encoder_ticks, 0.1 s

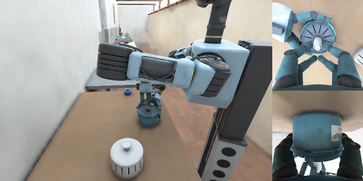R joints 65 53 -113 124 -19 2 -22, 303 26 58, 7 91 -40, -100 7 0, 111, tips 18 -65 131, 19 63 132, -19 65 131, -19 -67 129. L joints 103 29 -108 127 -88 72 -152, 322 44 128, 1 -3 -100, -38 92 -3, 22, tips 19 19 131, 19 -19 132, -19 -8 128, -19 8 128. Torso joints 743. Base. Camera 134 656 525, 33 -83 -45, -93 -37 -1
2783,2649,757,3455,1832,2074,1792,111,18,-65,131,19,63,132,-19,65,131,-19,-67,129,3225,2376,820,3490,1048,2872,322,22,19,19,131,19,-19,132,-19,-8,128,-19,8,128,743,0,0,2048

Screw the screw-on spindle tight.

2787,2647,752,3456,1831,2070,1792,97,18,-35,136,19,21,135,-19,35,136,-19,-40,134,3236,2389,813,3517,1039,2873,673,27,19,20,131,19,-22,132,-19,-14,129,-19,14,129,743,0,0,2048
